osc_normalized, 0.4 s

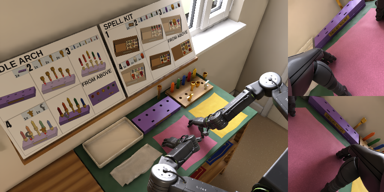R 519 -87 13, 0 0 -100, 100 0 0, 81, tips 12 -11 103, 18 89 104, 3 90 105, -10 90 102, -24 88 86. L 519 92 15, 1 0 -100, -100 0 -1, 81, tips 13 11 103, 18 -87 105, 3 -90 105, -11 -90 102, -23 -86 87. Base. Camera 118 633 1091, 53 -45 -72, -65 -76 0

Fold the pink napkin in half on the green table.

[-0.009, 0.001, -0.026, 0.000, 0.000, 0.000, -1.00, 0.000, 0.000, 0.000, 0.000, 0.000, 0.000, 0.000, 0.000, 0.000, 0.000, 0.000, 0.000, 0.000, 0.000, 0.000, 0.001, -0.002, -0.034, 0.000, 0.000, 0.000, -1.00, 0.000, 0.000, 0.000, 0.000, 0.000, 0.000, 0.000, 0.000, 0.000, 0.000, 0.000, 0.000, 0.000, 0.000, 0.000, 0.000, 0.000, 0.000]
